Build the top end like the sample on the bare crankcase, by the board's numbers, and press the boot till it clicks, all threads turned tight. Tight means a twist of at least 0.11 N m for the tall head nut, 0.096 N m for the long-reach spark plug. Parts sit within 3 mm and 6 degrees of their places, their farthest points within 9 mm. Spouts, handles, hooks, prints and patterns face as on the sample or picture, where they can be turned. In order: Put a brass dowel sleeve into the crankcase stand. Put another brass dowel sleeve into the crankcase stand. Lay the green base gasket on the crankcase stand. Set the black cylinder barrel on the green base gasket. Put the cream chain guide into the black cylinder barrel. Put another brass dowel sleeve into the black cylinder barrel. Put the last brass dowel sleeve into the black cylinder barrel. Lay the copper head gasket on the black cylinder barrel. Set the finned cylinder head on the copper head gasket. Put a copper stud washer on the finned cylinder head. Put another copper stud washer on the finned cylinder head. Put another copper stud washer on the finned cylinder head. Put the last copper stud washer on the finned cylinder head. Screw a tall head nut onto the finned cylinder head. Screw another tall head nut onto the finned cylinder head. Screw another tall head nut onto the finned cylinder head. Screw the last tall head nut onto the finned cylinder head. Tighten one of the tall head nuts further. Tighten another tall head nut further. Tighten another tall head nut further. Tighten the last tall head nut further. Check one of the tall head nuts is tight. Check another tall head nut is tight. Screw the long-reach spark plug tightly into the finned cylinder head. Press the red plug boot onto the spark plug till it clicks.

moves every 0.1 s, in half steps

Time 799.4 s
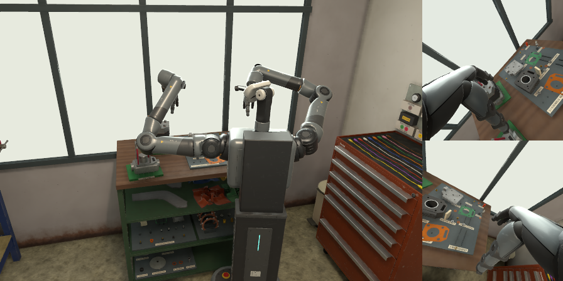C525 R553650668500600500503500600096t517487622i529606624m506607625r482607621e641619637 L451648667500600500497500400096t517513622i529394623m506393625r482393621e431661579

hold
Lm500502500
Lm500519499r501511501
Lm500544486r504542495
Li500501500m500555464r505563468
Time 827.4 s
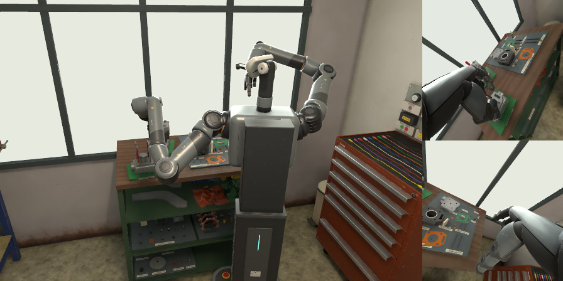C525 R553623668500600500503500600071t517487622i529605624m506544580r487540570e640592637 L432668618500600500478500402010t518472607i526435609m506456575r487460567e459667529

Rm500499494r500500495
Rm500500496r500500498
B500500503
B500500510
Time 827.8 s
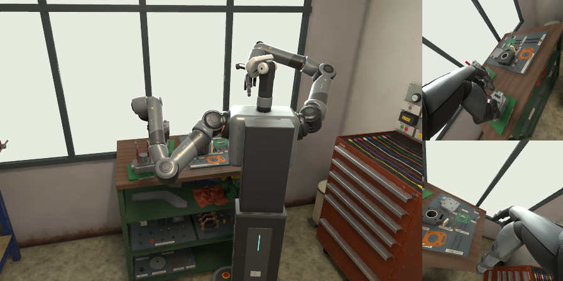C525 R552623668500600500502500600071t517487622i529605624m506544575r487540567e640592637 L432668618500600500478500402010t518472607i526435609m506456575r487460567e459667528

B500500518
B500500526
L499500497 B500500532
R498500499 B500500538
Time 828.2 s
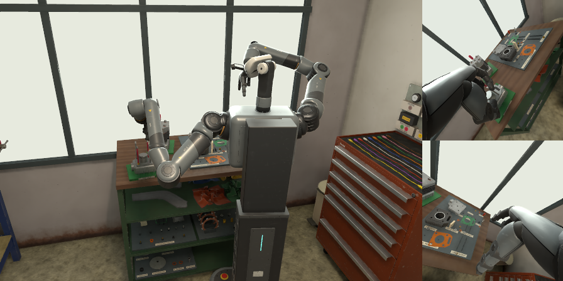C525 R544623667500600500494500600071t517487622i529605624m506544575r487540567e635592643 L428668607500600500487500401010t518472607i526435609m506456575r487460567e462667522

B500500544
B500500549
L501500498 B500500555
R498500499 L499500497 B500500560
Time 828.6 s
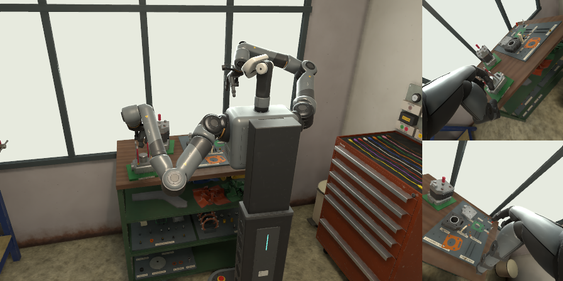C525 R527623664500600500479500598071t517487622i529605624m506544575r487540567e622592653 L422668587500600500502500400010t518472607i526435609m506456575r487460567e468667508

B500500565
B500500570
B500500575
B500500578
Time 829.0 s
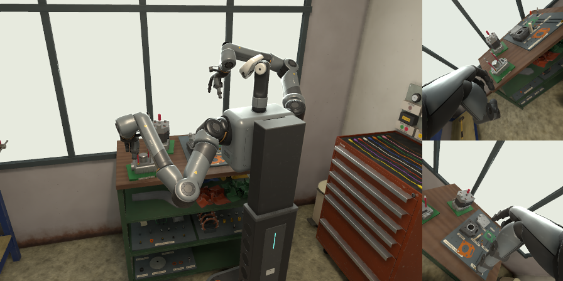C525 R506623655500600499459500591071t517487622i529605624m506544575r487540567e601592664 L419668557500600500523500403010t518472607i526435609m506456575r487460567e481667490

B500500581
L501500498 B500500583
B500500584
R501500498 B500500585
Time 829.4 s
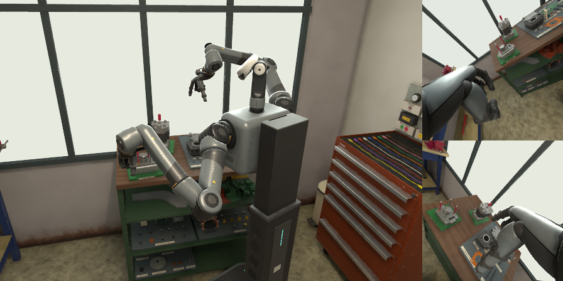C525 R486623641500600500440500580071t517487622i529605624m506544575r487540567e575592671 L423668527500600500543500410010t518472607i526435609m506456575r487460567e500667474

B500500586
B500500586
B500500586
B500500584
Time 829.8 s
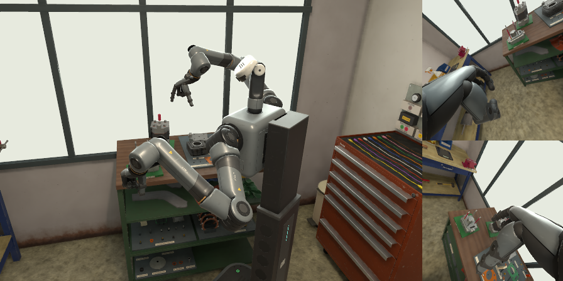C525 R466623617500600500420500560071t517487622i529605624m506544575r487540567e546592671 L438668489500600500567500426010t518472607i526435609m506456575r487460567e524667461

B500500581
B500500579
B500500576
B500500573
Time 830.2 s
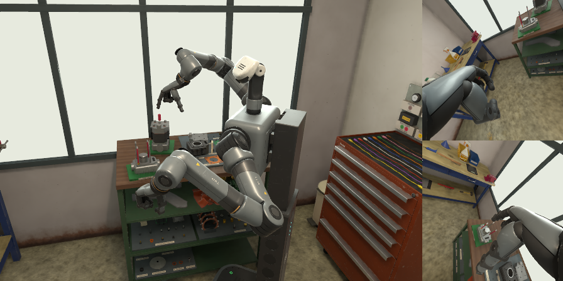C525 R456623597500600500409500542071t517487622i529605624m506544575r487540567e520592665 L455668466500600500581500441010t518472607i526435609m506456575r487460567e548667456

B500500570
B500500564
B500500559
R501498503 L499498502 B500500554
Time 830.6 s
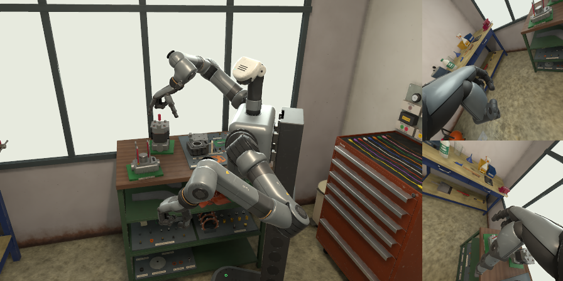C525 R451623574500600500402500521071t517487622i529605624m506544575r487540567e500592655 L478668446500600500592500460010t518472607i526435609m506456575r487460567e569667456

B500500548
L499500502 B500500541
R499500502 L499500502 B500500535
B500500528
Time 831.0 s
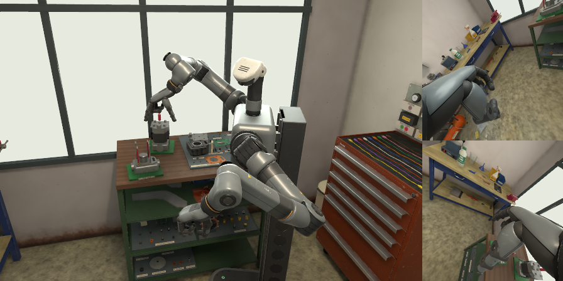C525 R450623561500600500400500509071t517487622i529605624m506544575r487540567e488592647 L492668437500600500596500472010t518472607i526435609m506456575r487460567e582667458

B500500521
L499500502 B500500515
R501500503 L497500501 B500500508
hold
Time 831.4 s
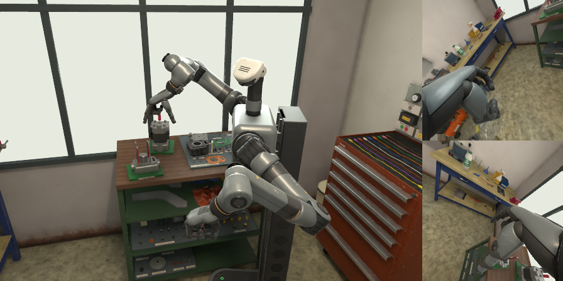C525 R450623557500600500400500505071t517487622i529605624m506544575r487540567e484592644 L496668435500600500597500475010t518472607i526435609m506456575r487460567e587667459

R499500502
hold
hold
hold
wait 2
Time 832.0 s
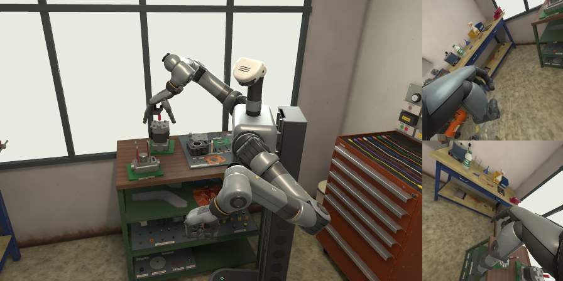C525 R450623557500600500400500506071t517487622i529605624m506544575r487540567e484592644 L496668435500600500597500475010t518472607i526435609m506456575r487460567e587667459

R501502498498500499500
R499506497496498499500
R498508495492496497500
R498510493491496495500
